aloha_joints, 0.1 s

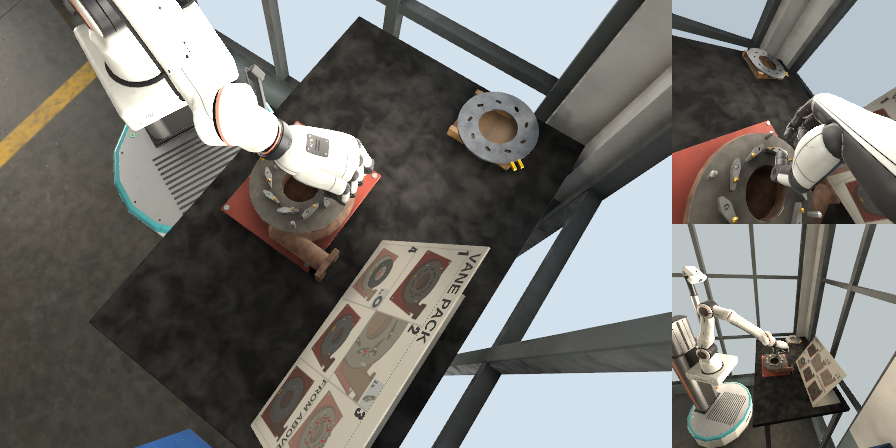R joints -8 11 111 40 44 -95, 606 199 67, 5 5 -100, 57 82 8, 9, tips 24 45 154, 25 89 157, 8 62 105, -14 57 94, -30 55 85. Torso joints 437. Base. Camera 917 5 881, -27 17 -95, 54 84 0
[-0.134, 0.200, 1.939, 0.692, 0.768, -1.658, 0.07, 0.024, 0.045, 0.154, 0.025, 0.089, 0.157, 0.008, 0.062, 0.105, -0.014, 0.057, 0.094, -0.030, 0.055, 0.085, 0.437, 0.000, 0.000, 0.000]

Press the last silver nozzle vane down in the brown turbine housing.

[-0.134, 0.216, 1.952, 0.728, 0.748, -1.688, 0.07, 0.025, 0.045, 0.154, 0.024, 0.089, 0.157, 0.008, 0.062, 0.105, -0.014, 0.057, 0.094, -0.030, 0.055, 0.085, 0.437, 0.000, 0.000, 0.000]
